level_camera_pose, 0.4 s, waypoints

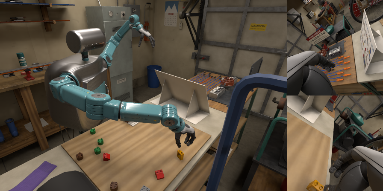R 189 553 597, 0 100 0, 91 0 41, 27, tips 15 26 124, 24 68 126, 6 68 125. L 23 250 1404, 0 100 0, -97 0 22, 96, tips 15 12 123, 21 -106 124, 4 -106 125. Base. Camera 657, 0 45 89, 100 -1 0
R547638399500600500591500541027t500500500i500500500m500500500 L506562601500600500403500522096t500500500i500500500m500500500 B500500500

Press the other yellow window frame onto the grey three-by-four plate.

R546646399500600500591500541028i499500500 L506563601
